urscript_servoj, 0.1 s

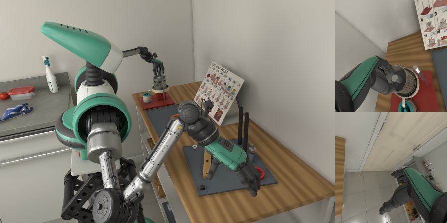R joints -6 62 58 117 53 -110 28, 334 -560 326, -1 0 -100, 77 -64 0, 96, tips 15 -12 123, 21 106 124, 4 106 125, -13 107 122, -28 104 102. L joints -31 96 30 57 100 -49 -1, 459 732 197, 2 -2 -100, -87 -49 0, 30, tips 15 -24 124, 21 -70 125, 4 -70 125, -13 -70 122, -28 -72 110. Torso joints 268. Base. Camera 58 -1062 816, 21 87 -44, 96 -28 -8
servoj([-0.1000, 1.0835, 1.0195, 2.0403, 0.9169, -1.9248, 0.4827]) # right
rq_move(0) # right
set_thumb([0.015, -0.012, 0.123]) # right
set_index([0.021, 0.106, 0.124]) # right
set_middle([0.004, 0.106, 0.125]) # right
set_ring([-0.013, 0.107, 0.122]) # right
set_little([-0.028, 0.104, 0.102]) # right
servoj([-0.5489, 1.6793, 0.5181, 0.9954, 1.7512, -0.8562, -0.0188]) # left
rq_move(174) # left
set_thumb([0.015, -0.024, 0.124]) # left
set_index([0.021, -0.070, 0.125]) # left
set_middle([0.004, -0.070, 0.125]) # left
set_ring([-0.013, -0.070, 0.122]) # left
set_little([-0.028, -0.072, 0.110]) # left
set_torso([0.268])
set_base([0.000, 0.000, 0.0000])

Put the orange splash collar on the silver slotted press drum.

servoj([-0.5229, 1.6699, 0.5221, 1.0072, 1.7221, -0.8766, -0.0081]) # left
rq_move(169) # left
set_thumb([0.015, -0.021, 0.124]) # left
set_index([0.021, -0.072, 0.125]) # left
set_middle([0.004, -0.072, 0.125]) # left
set_ring([-0.013, -0.073, 0.122]) # left
set_little([-0.028, -0.075, 0.110]) # left
